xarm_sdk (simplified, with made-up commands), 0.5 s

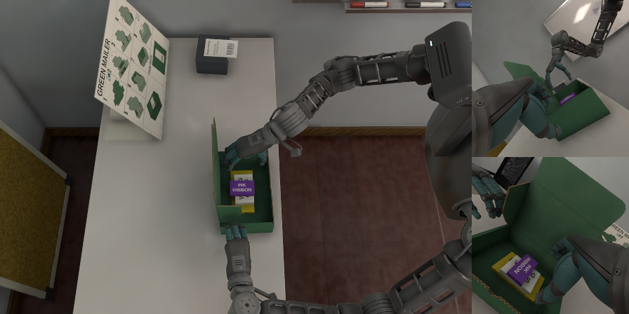R 588 -49 895, 12 6 -99, 97 19 12, 84, tips 15 -3 124, 21 96 125, 4 97 125, -13 96 122. L 609 175 873, 9 -63 -77, -7 77 -64, 49, tips 15 -15 124, 21 -79 125, 4 -79 125, -13 -80 122. Base. Camera 615 545 2147, 0 -44 -90, -100 0 0
right.set_servo_cartesian([588.1, -48.8, 895.4, 172.9, -1.8, 101.1])
right.set_gripper_position(741)
right.move_thumb(15.4, -2.5, 124.1)
right.move_index(20.7, 95.9, 125.2)
right.move_middle(4.0, 96.5, 124.6)
right.move_ring(-12.9, 96.5, 121.6)
left.set_servo_cartesian([609.1, 174.8, 872.8, -140.3, 1.5, -173.4])
left.set_gripper_position(438)
left.move_thumb(14.6, -14.9, 124.3)
left.move_index(20.9, -79.4, 124.9)
left.move_middle(3.8, -79.3, 125.4)
left.move_ring(-12.8, -80.3, 121.8)
base.move(0.0, 0.0, 0.0)

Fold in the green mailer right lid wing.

right.set_servo_cartesian([604.7, -114.3, 892.0, 161.1, -3.5, 116.2])
right.set_gripper_position(745)
right.move_thumb(15.4, -2.4, 124.1)
right.move_index(20.5, 96.8, 125.1)
right.move_middle(4.0, 96.3, 124.6)
right.move_ring(-12.9, 96.8, 121.5)
left.set_servo_cartesian([609.2, 175.1, 872.8, -140.3, 1.5, -173.4])
left.set_gripper_position(440)
left.move_thumb(14.7, -14.7, 124.3)
left.move_index(20.9, -79.6, 124.9)
left.move_middle(3.9, -79.0, 124.6)
left.move_ring(-13.0, -80.7, 121.8)
